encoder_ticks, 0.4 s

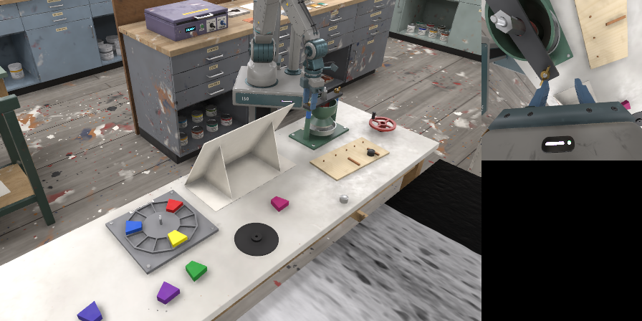R joints -9 18 28 118 -12 47 -74, 414 228 205, 1 -1 -100, 88 47 0, 51. Torso joints 541. Base. Camera 1891 158 952, -81 -12 -58, -14 99 0
1946,2252,2367,3390,1909,2578,1211,51,541,0,0,2048

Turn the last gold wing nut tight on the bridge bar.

1930,2238,2412,3419,1896,2567,1127,52,541,0,0,2047
